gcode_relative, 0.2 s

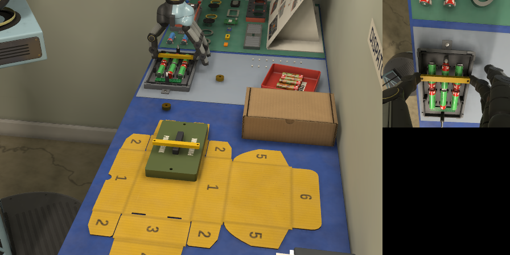R 593 43 865, 0 0 -100, 84 -54 0, 107, tips 0 -69 176, 30 96 176, 0 62 178, -30 96 176. Base. Camera 18 -1348 1610, 34 75 -57, 91 -41 0

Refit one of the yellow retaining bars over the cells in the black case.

G91 G1 X0.0 Y0.0 Z0.0 A0.0 B0.0 C0.0 S94.1
M100 (thumb) 0.0 -27.6 0.6
M100 (index) 0.0 1.0 0.0
M100 (middle) 0.0 42.4 6.7
M100 (ring) 0.0 1.4 -1.2
